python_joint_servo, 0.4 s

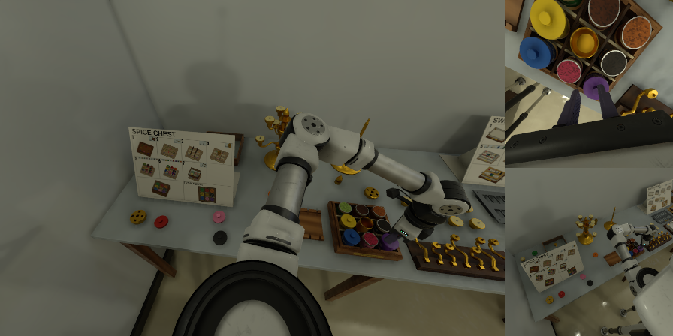R joints 13 98 106 100 84 74 31, 486 -449 104, 0 1 -100, 61 -79 -1, 30. Torso joints 687. Base. Head 0 48. Camera 248 -1 697, 67 0 -74, 0 -100 0
arm.servo_j([0.234, 1.708, 1.843, 1.742, 1.473, 1.288, 0.543])
arm.gripper.move(0.030)
torso.move(0.687)
base.move(0.000, 0.000, 0.000)
head.move(-0.001, 0.839)

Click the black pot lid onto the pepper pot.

arm.servo_j([-0.036, 1.770, 1.832, 2.040, 1.496, 1.251, 0.521])
head.move(0.002, 0.841)
